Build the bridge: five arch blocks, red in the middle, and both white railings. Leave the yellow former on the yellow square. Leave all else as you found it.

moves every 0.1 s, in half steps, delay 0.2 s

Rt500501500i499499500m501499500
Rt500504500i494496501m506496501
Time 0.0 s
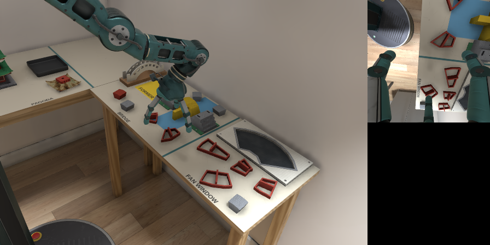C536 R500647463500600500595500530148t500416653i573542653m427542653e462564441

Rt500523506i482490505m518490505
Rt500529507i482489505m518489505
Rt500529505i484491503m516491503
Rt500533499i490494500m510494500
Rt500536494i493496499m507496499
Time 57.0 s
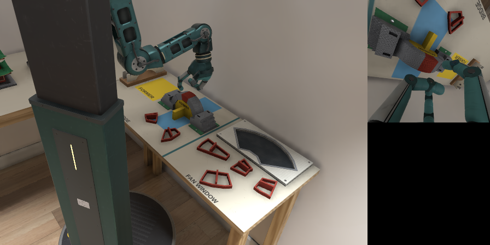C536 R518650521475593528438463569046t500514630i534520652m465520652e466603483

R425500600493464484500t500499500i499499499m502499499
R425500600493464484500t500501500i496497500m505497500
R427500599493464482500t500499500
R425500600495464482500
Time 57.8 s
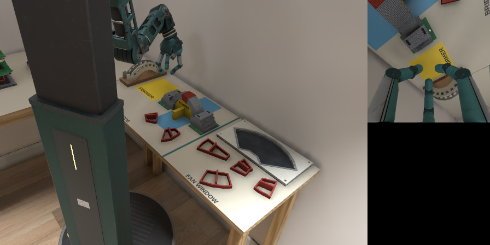C536 R490649558490599508407487535031t500477652i521512652m479512653e460601498

R425500598501464482500
R425500598503464482500
R425500596505466484500
R428502591505468484500
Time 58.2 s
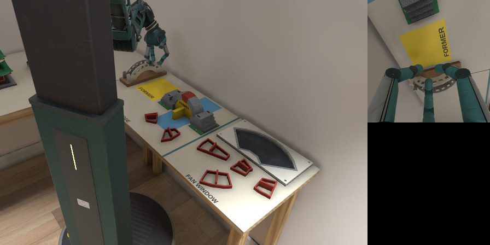C536 R475649579501600506401501511031t500476652i520512652m479512653e454596512

R438508581505470486500
R458522553503478490500
R478532526
R495524508502498500500
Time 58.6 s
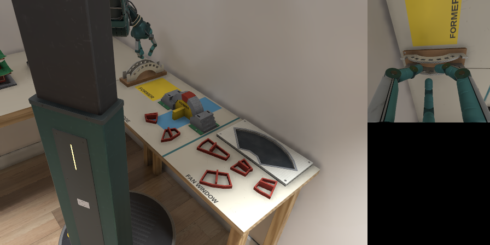C536 R461649597512599509402513488031t500476652i520512652m479512653e446588525

R500508502
hold
R500500498500500500500
hold
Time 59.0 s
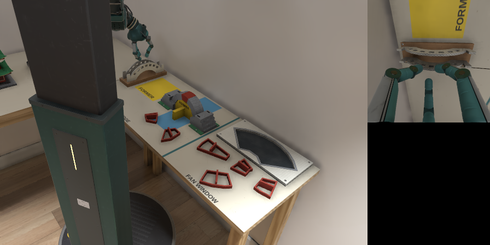C536 R458654601513599511403515483031t500476652i520512652m479512653e444585528

hold
R502518500
R504534498
R504540498
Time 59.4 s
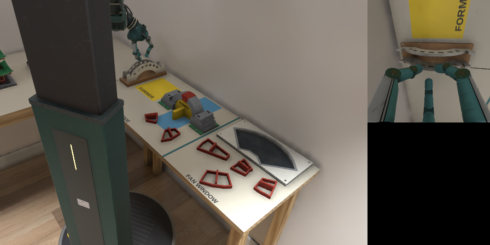C536 R458654601513599511403515483031t500476652i520512652m479512653e444585528

R502534498
R500520500
hold
hold
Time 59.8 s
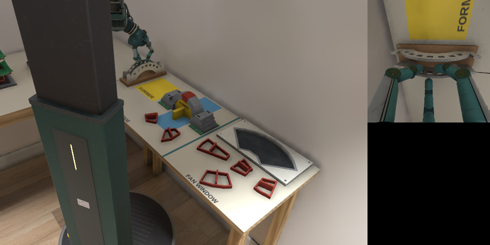C536 R459661601513599511403515483031t500476652i520512652m479512653e444583531

hold
Rt500504500i496498500m504497500
hold
Rt500504500i496497500m505497500
Rt500504500i496497500m505497500
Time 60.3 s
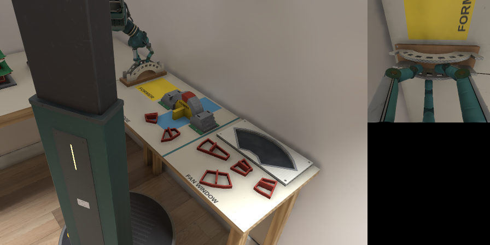C536 R459662601513599511403515483029t500477652i520511653m480511653e443583531

Rt500504500i496497500m505497500
Rt500504500i495497500m505497500
Rt500504500i495497500m505497500
Rt500504501i495497500
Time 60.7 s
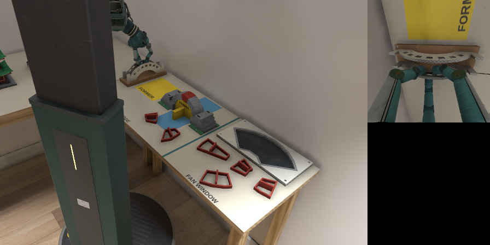C536 R459662601513599511403515483017t500483652i515508653m486508653e443583531

Rt500505500i499500499m501500499
Rt500505497i492495495m509495495
Rt500514491i480489487m521488486
Rt500519487i474485480m529483478
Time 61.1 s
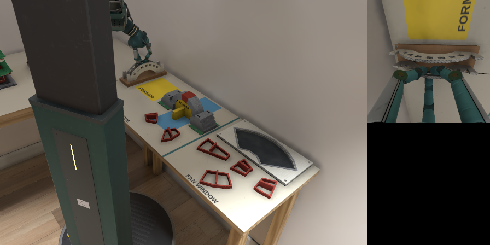C536 R459662601513599511403515483010t500487653i511506653m488507654e443583531

R500486500t500517489i476486482m528484479
R500464500i477487481m529483478
R500438498504502502500t500516489i476486480m531482476
R498418500510508505500
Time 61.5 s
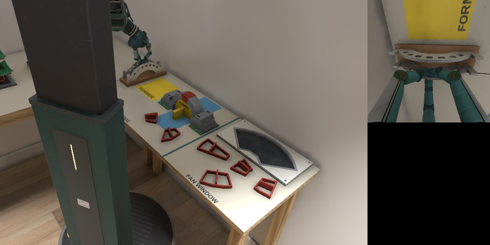C536 R459661601513599511402515483002t500492649i506504650m489506653e443583531

R494414500521516515500t500516490i475486479m532482475
R488422501532526524500t500517489m532481474
R488442497540534529500i474485478
R488460497542540533500
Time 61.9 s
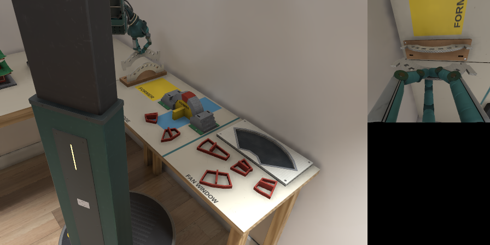C536 R458646601509598518401511490001t500493649i506504650m489506653e445589524

R493476492542542533500
R501486486541544535500
R510492477537548535500
R518492469530552534500
